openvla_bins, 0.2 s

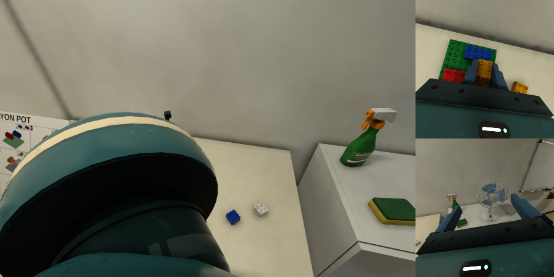R 488 86 -53, 57 -45 69, 79 9 -60, 110. L -125 12 805, 17 15 97, 97 15 -20, 30. Base. Head 62 38. Camera 1288, 0 -79 -61

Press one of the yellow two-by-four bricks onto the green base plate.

128 128 128 128 128 128 255 127 131 132 128 128 128 0 128 128 128 128 128
